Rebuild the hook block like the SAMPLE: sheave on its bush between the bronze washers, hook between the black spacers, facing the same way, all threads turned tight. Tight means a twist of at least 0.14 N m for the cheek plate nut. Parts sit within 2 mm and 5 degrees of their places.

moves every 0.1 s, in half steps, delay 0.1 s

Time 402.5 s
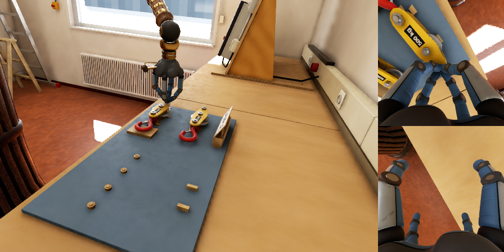C528 R392540249501600499502499400195t500390679i609500679m500609679r391500679e448472335 L482595493500600500402500518005t500512675i512501675m501487676r486501676e432471568

Lt500516505r486499504
L496500502500500500500r493500502
Lt500501500r498500500
Lr501500500
L496492499t500498499
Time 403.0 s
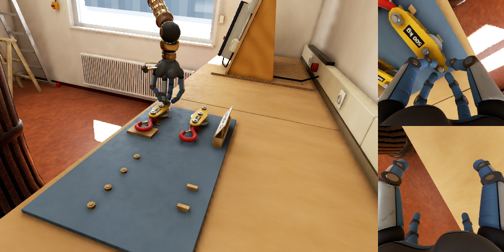C528 R392540249501600499502499400195t500390679i609500679m500609679r391500679e448472335 L482596493500600500402500518036t500529679i527500679m500473679r472500679e432472568

L497482500
L498474499t500499500
L498472499
L498480499
hold
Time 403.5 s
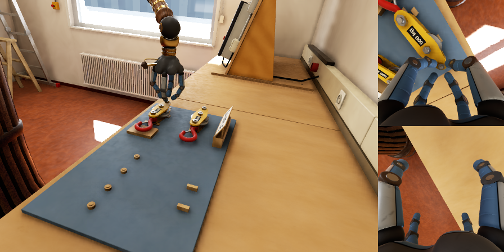C528 R392540249501600499502499400195t500390679i609500679m500609679r391500679e448472335 L482591493500600500402500518034t500527679i527500679m500473679r473500679e431468568

hold
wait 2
Lt500502501i503500501m500498501r497500501
Lt500519506i517500506m500482506r483500506
Lt500548508i563500506m500452508r437500506
Lt500561504i602500487m500433502r398500487
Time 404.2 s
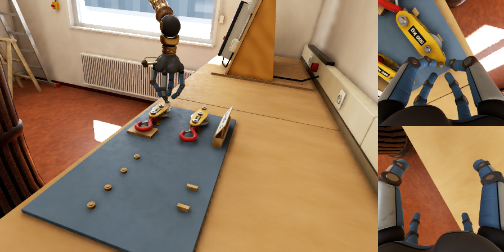C528 R392540249501600499502499400195t500390679i609500679m500609679r391500679e448472335 L482590493500600500402500518042t500531681i531500680m500469680r469500681e431468568

Lt500560495i600500473m500440497r400500473
Lt500539492m500457492
Lt500522494
Lt500511497i509500492r491500492
Lr497500497
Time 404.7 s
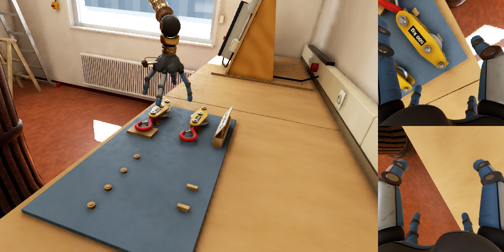C528 R392540249501600499502499400195t500390679i609500679m500609679r391500679e448472335 L482590493500600500402500518192t500606680i643500660m500394681r357500660e431468568

hold
L497498500500498500500t500491500m500502500
L497498500500492500500t500485500m500508500
L497498500500486500500t500487500m500511500
L497500500500478500500t500491499m500510499
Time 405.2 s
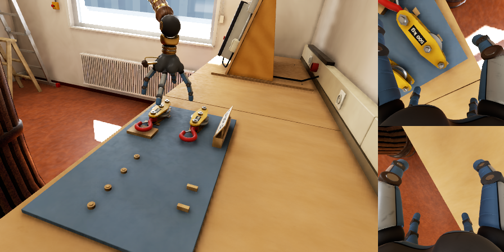C528 R392540249501600499502499400195t500390679i609500679m500609679r391500679e448472335 L482590493500600500401500515190t500603679i646500657m500394680r354500657e431468568

L498500499500470500500t500494500m500510499
L498498499501466498500t500495500m500510500
L497498500501464498500t500495500m500512500
L497498500500464500500t500494500m500512500
L497498500500464500500t500493500m500511500
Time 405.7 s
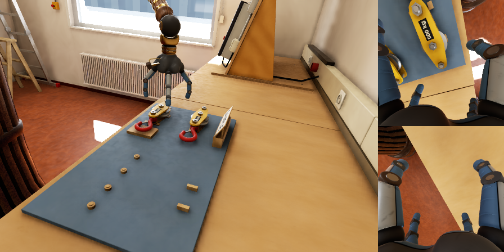C528 R392540249501600499502499400195t500390679i609500679m500609679r391500679e448472335 L482590493500600501401500486161t500591679i646500657m500411679r354500657e431468568

L497498500500464500500t500493500m500512500
L497498500500466500500t500493500m500512500
L498498499498466499500t500493500m500512500
L498498499498464499500t500492500m500512500
L496500499501464498500t500492500m500512500e504512501
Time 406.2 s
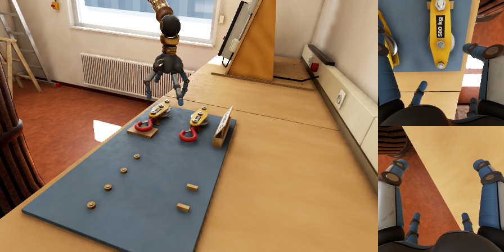C528 R392540249501600499502499400195t500390679i609500679m500609679r391500679e448472335 L482590493500600500412500453133t500581679i646500657m500429679r354500657e430469569

L497500500501464498500t500491500m500512500
L497498500500464500500t500491500m500512500
L497498500500466500500t500489500m500512500
L498498499500466500500t500488500m500512499
L497498498500464500500t500488500m500512495
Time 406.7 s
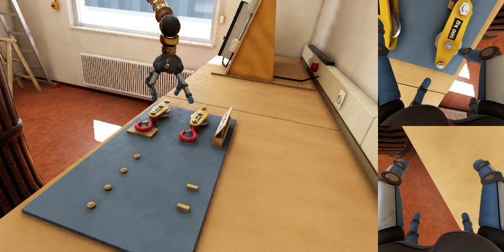C528 R392541249501600499502499400195t500390679i609500679m500609679r391500679e448471335 L482590493500600500433500426102t500567679i646500657m500446679r354500657e430470570

L497498498500464500500t500488500m500512491
L497498500500464500500t500488500m500511489
L497498500500464500500t500488497m500512488
L497498500501466498500t500488492m500511492
L497500500501466498500t500489489m500509496
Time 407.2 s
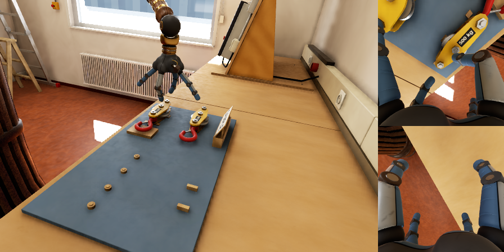C528 R392540249501600499502499400195t500390679i609500679m500609679r391500679e448471335 L482590493500600500463500407064t500548679i646500657m500464667r354500657e430471570

L497500500500464500500t500489488m500503499
L497498500500464500500t500488491m500503500
L497498500500464500500t500490495
L497498500500464500500t500496500m500502499
L498498499500464500500t500504503i498500502m500506497r503500502
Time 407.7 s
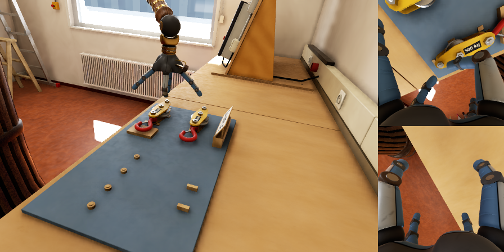C528 R392540249501600499502499400195t500390679i609500679m500609679r391500679e448471335 L482590493499600500498500400037t500530663i646500657m500473663r354500657e430472570

L498498499501466498500t500505500i500501500m501500500r499500500
L497498500501466498500t500500498m500499500
L497498500500464500500t500495497i501500499m500498501r498500499
L497500500498464499500
L496500499498464499500
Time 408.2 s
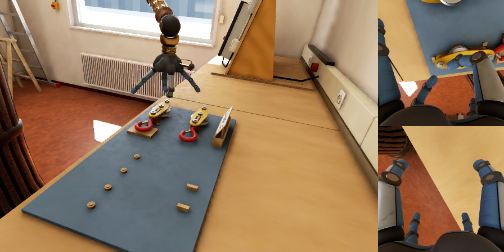C528 R392540249501600499502499400195t500390679i609500679m500609679r391500679e448471335 L482590493499600501532501405037t500530663i646500657m500474662r353500657e430472570

L496498499500466500500
L498498499500466500500
L498498499500464500500
L498498499501466498500
L498498499501472498500
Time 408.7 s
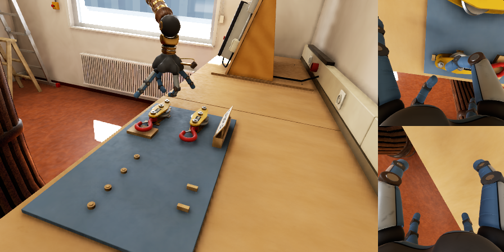C528 R392540249501600499502499400195t500390679i609500679m500609679r391500679e448471335 L481590493500600500563500422034t500527662i646500657m500474663r354500658e429473571

L497498498500478500500
L496498499500486500500
L497500500500494500500
hold
hold
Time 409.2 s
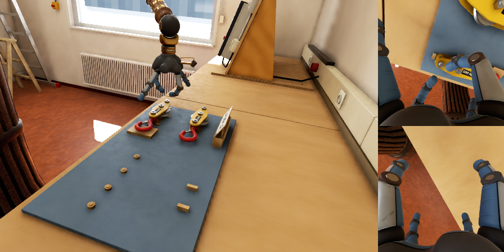C528 R392540249501600499502499400195t500390679i609500679m500609679r391500679e448471335 L481590493500600500576500435034t500527662i646500657m500474663r354500658e429474571

hold
L498514499
L498530499
L497536500
L497532500
L496524499
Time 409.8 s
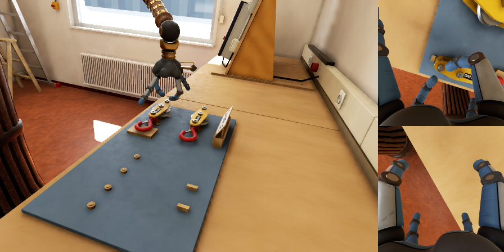C528 R392540249501600499502499400195t500390679i609500679m500609679r391500679e448471335 L482596493500600500576500435034t500527662i646500657m500474663r354500658e430477571

L497518500
hold
hold
hold
L496500499t500496500m500505500
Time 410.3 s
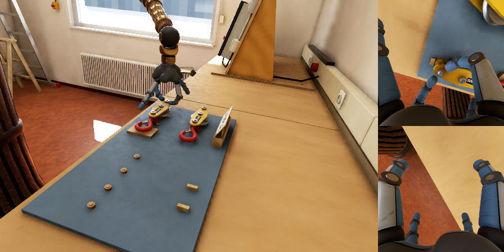C528 R392540249501600499502499400195t500390679i609500679m500609679r391500679e448471335 L481600493500600500576500435034t500527662i646500657m500474663r354500658e431480570

hold
Lt500496500
Lt500496501m501500500
Lt500496501
Lt500496501m500499500
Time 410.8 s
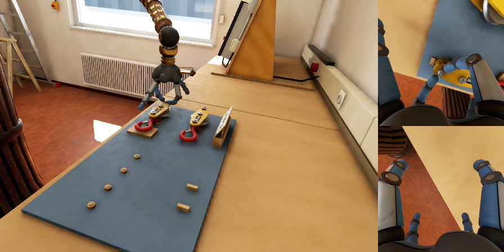C528 R392540249501600499502499400195t500390679i609500679m500609679r391500679e448471335 L481600493500600500576500435025t500522662i646500657m500477663r354500658e431480570

Lt500495500
Lt500499499i499500501m499503498
Lt500499498i498500502m500505497r501500501
Lt500500499i500500501m500502499
Lt500501500i501500499m500499500r499500500
Lt500502501i501500499m500498501r499500499
Lt500503501m500497501r499500499
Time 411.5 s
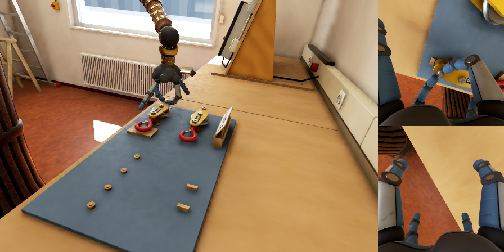C528 R392540249501600499502499400195t500390679i609500679m500609679r391500679e448471335 L481600493500600500576500435023t500519662i646500658m500477663r355500659e431480570

Lm500497500
Lt500503501m500499500
hold
Lm500501500
L498498499t500502501
L498496499500498500500
L498496499500484500500
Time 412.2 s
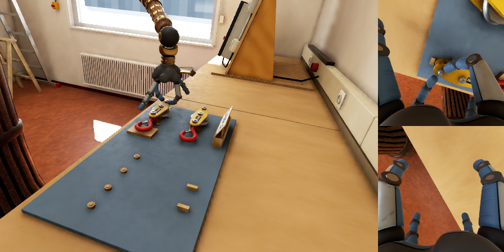C528 R392540249501600499502499400195t500390679i609500679m500609679r391500679e448471335 L481600493500600500576500435028t500523663i646500657m500475663r356500660e431480571

L497496500500474500500t500501500
L497498500500480500500t500501500
hold
hold
hold
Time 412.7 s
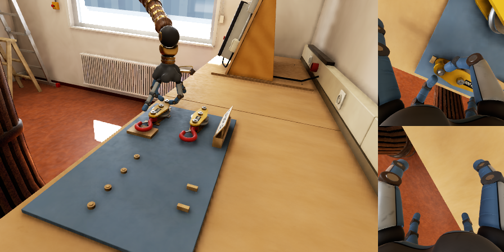C528 R392540249501600499502499400195t500390679i609500679m500609679r391500679e448471335 L481600493500600500584500446030t500525663i646500657m500475663r356500660e430481571

Lt500494500m500505500
hold
Lm500505500
Lt500494499m500506499
Lt500499499m500506499
Lt500500499m500505500
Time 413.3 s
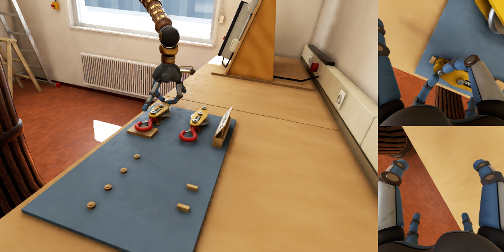C528 R392540249501600499502499400195t500390679i609500679m500609679r391500679e448471335 L481600493500600500584500446019t500519664i646500657m500480663r356500660e430481571

Lt500498499m499500500
Lt500494497i498500502m500503497r499500499
Lt500491495i494500505m500508494r503500502
Lt500490493i492500506m500511491r507500506
Li492500506m500511493r509500507
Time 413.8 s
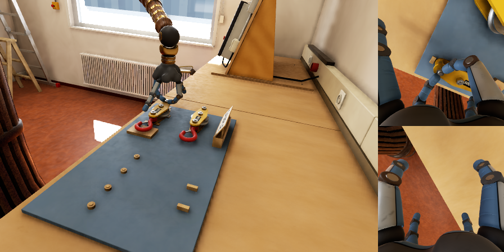C528 R392541249501600499502499400195t500390679i609500679m500609679r391500679e448471335 L481600493500600500584500446014t500517663i643500660m500484662r359500662e431481571

Li492500506r507500505
Li492500505r506500504
Li492500505r506500504
Li492500505r507500504
L496498499500520500500i493500504
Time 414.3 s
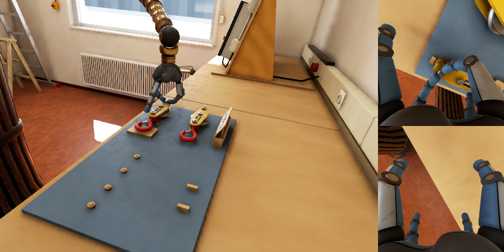C528 R392540249501600499502499400195t500390679i609500679m500609679r391500679e448471335 L481600493500600500584500446013t500517663i631500668m500484662r370500670e431481571

L496498499500552500500i493500504r505500503
L496498499500574500500i493500504r505500503
L497498500500582500500
L497498500498582499500i495500503
L496498499498582499500i495500503
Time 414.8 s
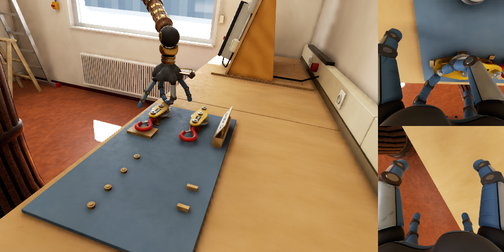C528 R392540249501600499502499400195t500390679i609500679m500609679r391500679e448471335 L481600493500600500541500409013t500517663i621500674m500484662r378500675e432478569

L497498498500562500500i495500503
L497498498500528500500
hold
hold
Lt500494496m500509494
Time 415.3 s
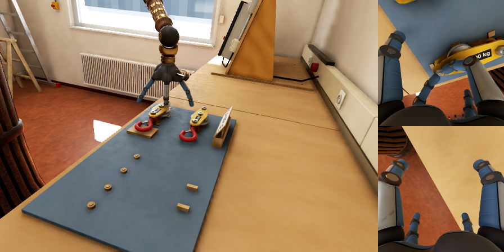C528 R392540249501600499502499400195t500390679i609500679m500609679r391500679e448471335 L481600493500600500505500400014t500516663i616500677m500483662r379500675e432476569

Lt500498499m500503498
Lt500501500m500499500
Lt500501500m500499500
L498498499t500502500m500499500
L498498499500500500500t500503500m500498500
Lt500506499i506500497m500495499r496500497
Lt500506500i517500491m499493500r486500491
Li520500489r481500487
Li518500488m499497500r484500489
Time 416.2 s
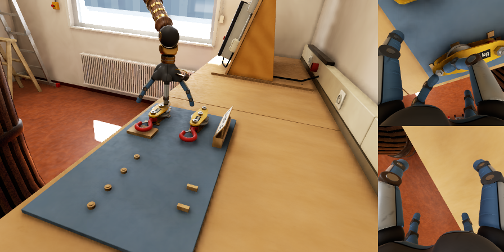C528 R392540249501600499502499400195t500390679i609500679m500609679r391500679e448471335 L481600493500600500505500400026t500523663i621500675m501477662r375500673e432476569

L497498500500494500500i513500491r488500491
L497498500500468500500i506500495m500501500r492500494
L498500499501442498500e497522505
L498500499501430498500i505500496r498500498
L497498500500428500500i505500496
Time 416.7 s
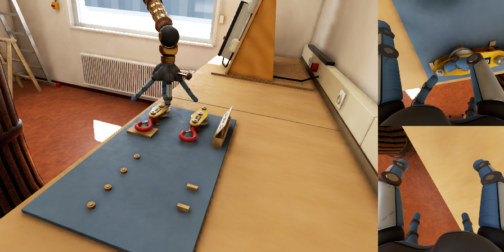C528 R392541249501600499502499400195t500390679i609500679m500609679r391500679e448472335 L481600493500600500529500404030t500525663i639500664m500475663r356500659e432478569

L498496499500428500500i505500496r498500498
L498500499500432500500i505500496r497500497
L497500500500458500500
Lr496500496
hold
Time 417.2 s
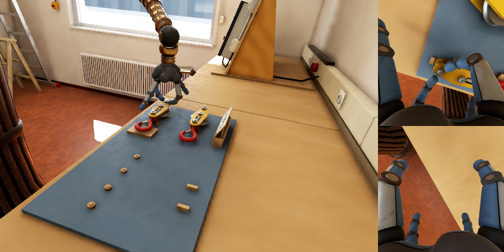C528 R392540249501600499502499400195t500390679i609500679m500609679r391500679e448472335 L481600493500600500578500438030t500525663i645500659m500475663r357500660e430481571

hold
Lt500495500m500505500r497500497
hold
Lt500495500m500505500
Lm500505500
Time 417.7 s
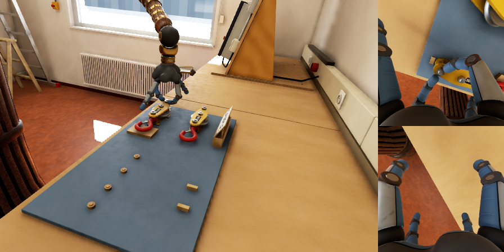C528 R392540249501600499502499400195t500390679i609500679m500609679r391500679e448472335 L481600493500600500578500438022t500521663i646500658m500479663r357500661e430481571

Lt500500499m500505500
Lm500505500
Lm500505500
Lt500499499m500501499
Lt500496498i497500502m500504496r498500498
Lt500493496i493500506m500508493r502500502
Lt500491495i492500506m500511492r506500505
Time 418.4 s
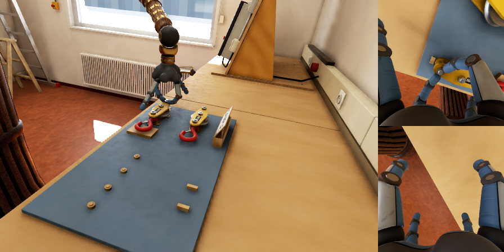C528 R392540249501600499502499400195t500390679i609500679m500609679r391500679e448472335 L481600493500600500578500438016t500521663i645500658m500485663r358500661e430481571

Li492500506r508500506
L498498499501516498500i492500506r508500506
L497498500500548500500i492500505r507500505
L497498500500570500500i492500505r506500504
L498498499498576499500i492500505r505500503
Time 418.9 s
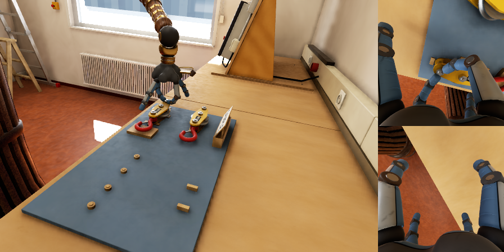C528 R392540249501600499502499400195t500390679i609500679m500609679r391500679e448472335 L481600493500600500566500425014t500518662i634500667m500485662r367500669e431480570

L498498499498576499500i492500505r504500503
L498498499500574500500i492500505m501512492r504500502
L500500497500556500500i491500504m502512491r504500502
L500500497500526500500t500494496i492500504r501500500
Li494500503m505512491r503500501
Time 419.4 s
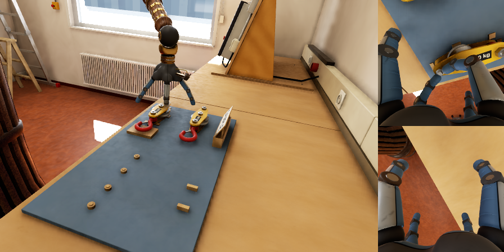C528 R392540249501600499502499400195t500390679i609500679m500609679r391500679e448472335 L481600494500600500505500400014t500518662i622500674m497484663r375500673e432476569

Lr504500502
hold
L498500496498500499500t500497498m503506496r501500501
Lt500500499i501500499m500501500r497500498
Lt500501500m500499500
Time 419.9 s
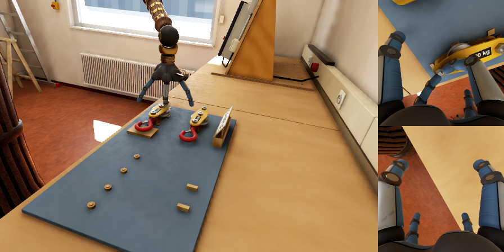C528 R392540249501600499502499400195t500390679i609500679m500609679r391500679e448472335 L481600494500600500502500400014t500518662i616500677m497484663r379500675e432476569

Lt500502500m500498500
Lt500503501m500497500
Lt500504500
Lt500506500i512500494m502492499r491500495
Lt500504500i516500491m504492499r486500491
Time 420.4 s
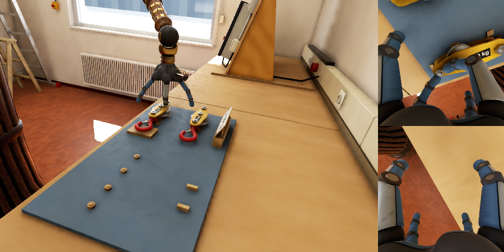C528 R392541249501600499502499400195t500390679i609500679m500609679r391500679e448472335 L481600493501600500502500400020t500521662i617500676m496481663r376500673e432476569

Lt500502501i521500487r484500489
Li518500488m502498501r487500490
L497498500500482500500i514500490m501501501r491500493
L497498500500452500500
L497500500500432500500i503500497r497500498
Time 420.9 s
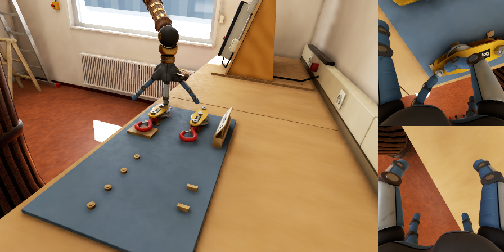C528 R392540249501600499502499400195t500390679i609500679m500609679r391500679e448472335 L481600493500600500508500400031t500525663i642500661m500474663r357500660e432477569

L498500499500426500500i502500498
L498498499502424501500
L497498500502424501500r499500499
L498498499500444500500
L498498499501474498500
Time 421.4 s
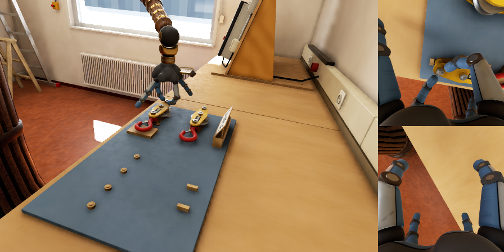C528 R392540249501600499502499400195t500390679i609500679m500609679r391500679e448472335 L481600493500600500570500429030t500525663i646500658m500475663r355500659e431480570

Lr498500498
hold
hold
L497500500
L497500500500506500500
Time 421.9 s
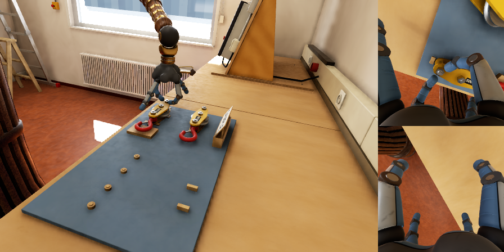C528 R392540249501600499502499400195t500390679i609500679m500609679r391500679e448472335 L481600493500600501578500438030t500525663i646500658m500475663r356500659e431480570

L497498500500536500500
L497498500498562499500
L498498499498546499500
L498498499500516500500
hold
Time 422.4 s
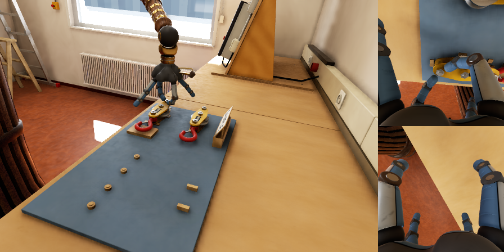C528 R392540249501600499502499400195t500390679i609500679m500609679r391500679e448472335 L481600493501600500554500416030t500525663i646500658m500475663r356500659e431479570

hold
L499500502t500495500m500506500r498500498
hold
Lt500495500
L497498500500504500500t500495500m500506499
L497498500500524500500t500495500m500506500
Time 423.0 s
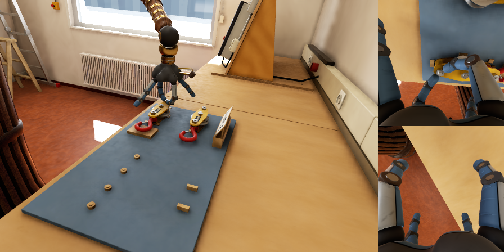C528 R392540249501600499502499400195t500390679i609500679m500609679r391500679e448472335 L481600493500600500554500416020t500520663i646500658m500480663r357500660e431479570

L497498500500540500500t500500499
L497498500500530500500t500497497m500504497
Lt500492493i495500504m501511490r501500500
L497500500t500486490i492500506m501518484r504500503
Lt500485489m501520483r507500506
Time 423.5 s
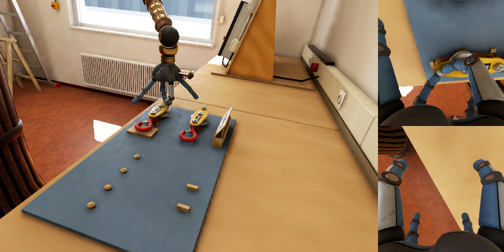C528 R392541249501600499502499400195t500390679i609500679m500609679r391500679e448472335 L481600493500600500535500406015t500518663i645500658m499484663r357500661e431477569

L497498500500502500500t500486490i492500506m501520484r506500505
L497498500500520500500i492500506r505500503
L497498500500534500500i492500505r505500503
L497498500500524500500i492500505r503500502
Li492500505
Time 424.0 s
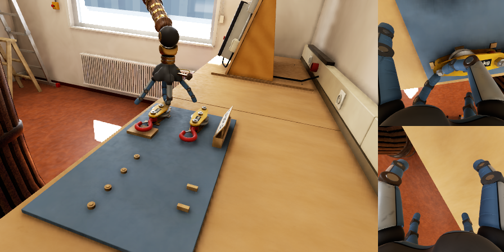C528 R392540249501600499502499400195t500390679i609500679m500609679r391500679e448472335 L481600493500600500522500403014t500517662i633500667m500484663r372500671e432477569

L497498500500502500500i493500504r497500498
Li493500504
Li492500504
L497498500500504500500
L497498500500520500500i494500503m501520483
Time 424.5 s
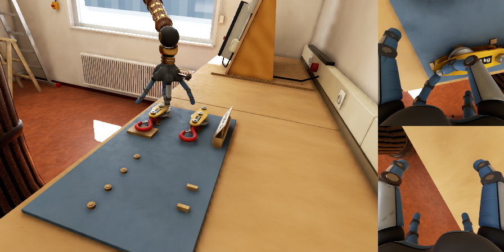C528 R392541249501600499502499400195t500390679i609500679m500609679r391500679e448472335 L481600493500600500519500402014t500517662i622500674m500484663r374500673e432477569

L497498500498534499500
L497498500498524499500
L498498499500508500500
hold
hold
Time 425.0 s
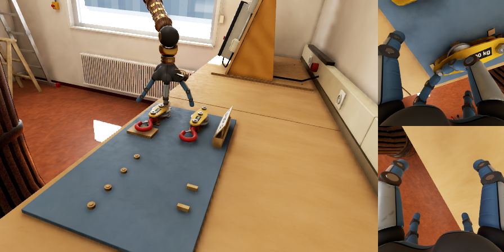C528 R392540249501600499502499400195t500390679i609500679m500609679r391500679e448472335 L481600494500600500502500400014t500517662i616500676m499483663r375500673e432476569

Lt500493495m501511492r498500499
Lt500501500m500501500r499500500
Lm500499500
Lt500502500m500498500r501500500
Lt500502500m500498500
Lt500503500i502500499m500497500r498500499
Lt500506500i513500493m501493500r493500496
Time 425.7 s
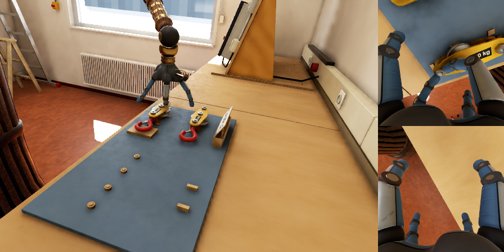C528 R392540249501600499502499400195t500390679i609500679m500609679r391500679e448472335 L481600493500600500502500400018t500519663i616500676m498481663r378500675e432476569

Li521500488m501494499r485500490
Lt500503500r482500487
Li514500491m501499500r487500491
Li511500492r491500492
Li508500493r493500494
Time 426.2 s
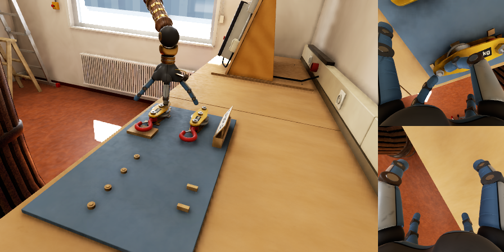C528 R392540249501600499502499400195t500390679i609500679m500609679r391500679e448472335 L481600493500600500501500400030t500525663i637500665m499475662r362500664e432476569

Li505500495
Lr495500496
Li505500496r495500496
Li505500496
hold
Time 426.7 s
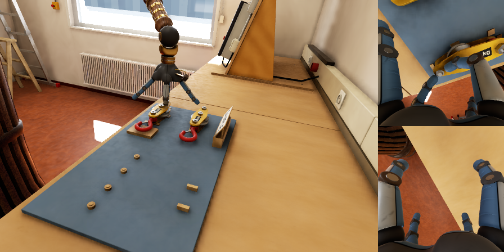C528 R392540249501600499502499400195t500390679i609500679m500609679r391500679e448472335 L481600493500600500501500400030t500525663i641500662m500475663r356500660e432476569

L497498500500480500500i503500497r498500498
L497498500500444500500
L497500500500420500500e494526508
L497500500500414500500r497500497
L497498500500414500500
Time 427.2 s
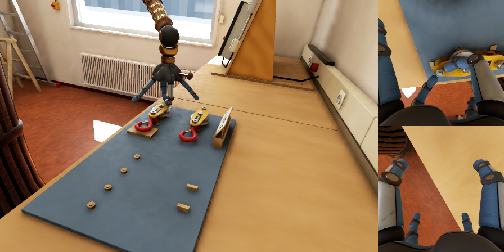C528 R392541249501600499502499400195t500390679i609500679m500609679r391500679e448472335 L481600493500600500537500407030t500525663i646500658m500475663r356500660e431478570

L498498499501414498500
L497500498501434498500
L497498500500470500500
L497498500500494500500
hold
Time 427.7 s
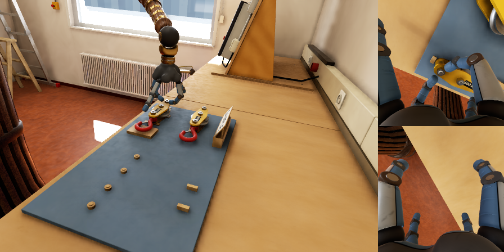C528 R392540249501600499502499400195t500390679i609500679m500609679r391500679e448472335 L481600493500600500585500448030t500525663i646500657m500475663r356500660e430482571

hold
L498498499t500495500m500505500r498500498
L500498497
Lt500495500m500505500
L498498499500504500500t500495500m500505500r497500497
